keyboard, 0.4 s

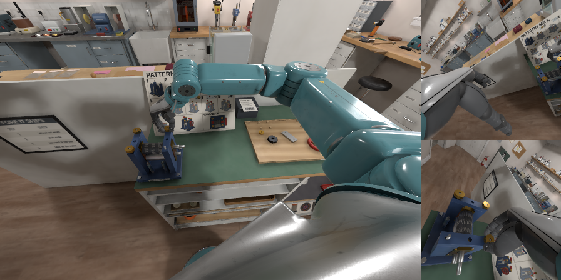R -158 349 371, 0 100 0, -89 0 45, 15, tips 9 31 124, 23 58 124, 8 65 126. L -375 60 111, 0 100 0, 50 0 -87, 96, tips 15 12 123, 21 -106 124, 4 -106 125. Base. Head -30 48. Camera 1382, 0 74 67, 100 0 0

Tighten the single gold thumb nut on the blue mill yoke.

R> w1 e12 x15 thumb 2 -1 0 middle 0 -1 -1
